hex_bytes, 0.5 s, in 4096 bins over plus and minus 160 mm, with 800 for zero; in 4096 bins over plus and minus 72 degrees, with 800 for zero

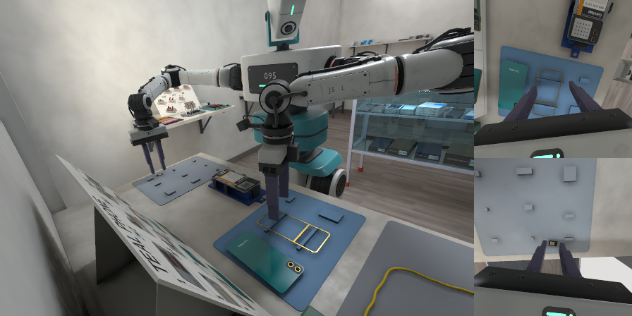R -353 364 804, 0 100 0, -83 0 -56, 33. L 70 336 468, 0 100 1, 42 -1 91, 84. Base. Camera 393, -4 40 92, 99 10 0

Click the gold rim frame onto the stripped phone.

800800800800800800BDF6656EC9397FE8019E557E800800800
